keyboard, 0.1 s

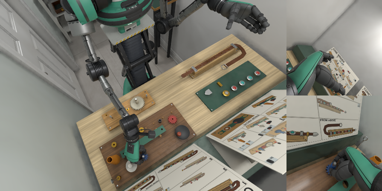R -67 726 8, 33 94 -12, -33 0 -94, 6, tips 15 31 124, 16 60 125, 7 44 71, -10 40 63, -21 39 57. L 334 379 429, -10 5 -99, -99 2 10, 96, tips 15 12 123, 21 -106 124, 4 -106 125, -13 -107 122, -28 -104 102. Base. Camera 770, -9 91 41, 100 9 0

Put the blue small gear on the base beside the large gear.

R> x6 middle 0 0 -1 ring 0 0 -1 little 1 1 -1
